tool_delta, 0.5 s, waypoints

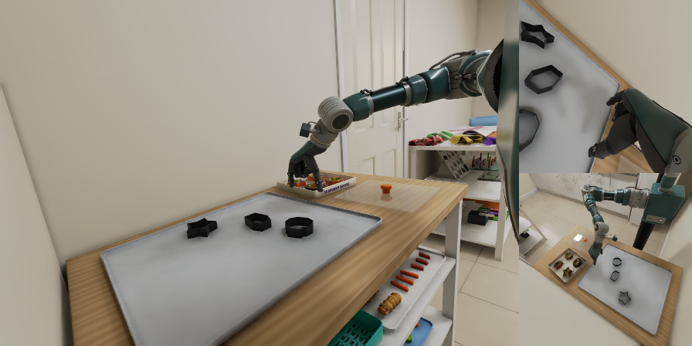R 111 206 709, 1 100 0, -67 1 74, 61, tips 15 -5 124, 15 99 125, 6 43 74, -10 40 66, -22 39 59. Base. Camera 1147, -3 21 98, 99 12 0

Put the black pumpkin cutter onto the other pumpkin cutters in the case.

R609437523500501423499t500500500i500500500m500500499r500500500l500500500 B500500500
